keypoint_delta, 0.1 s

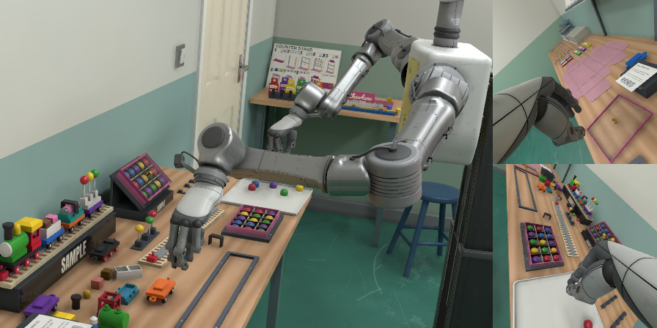R 166 640 2252, 0 100 0, -86 0 -52, 0, tips 17 41 134, 20 53 135, 7 47 74, -11 45 65. L -71 575 1275, 0 100 -4, 33 4 94, 26, tips 15 -29 134, 26 -71 135, 6 -72 135, -11 -43 71. Base. Camera 802, 2 28 96, 100 -8 0

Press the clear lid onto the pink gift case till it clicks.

R500500500t501503499i500503500m500500500r500500501 L474534494493501503505499490t500500500i500500500m500500500r500500500 B500500500
